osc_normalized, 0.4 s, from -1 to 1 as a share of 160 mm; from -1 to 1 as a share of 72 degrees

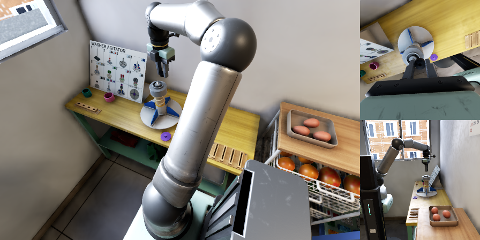R 278 -451 291, 0 0 -100, -96 28 0, 28. Camera -37 80 712, 25 -58 -77, -92 -40 0

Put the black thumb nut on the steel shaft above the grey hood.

[0.162, 0.034, -0.107, -0.006, -0.001, 0.017, 0.61]
